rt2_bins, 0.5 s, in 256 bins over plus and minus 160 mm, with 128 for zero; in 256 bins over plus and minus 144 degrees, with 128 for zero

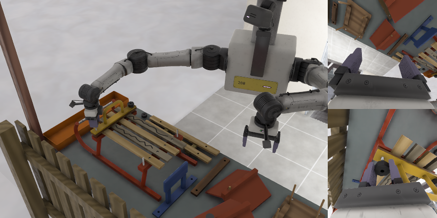R 460 -707 234, 0 0 -100, -96 -26 0, 32. L 599 63 436, 0 0 -100, 0 -100 0, 94. Base. Camera 1547 32 1298, -74 -26 -62, -32 95 -2

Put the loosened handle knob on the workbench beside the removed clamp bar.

0 128 128 133 128 128 128 192 128 128 128 128 128 128 0 128 128 128
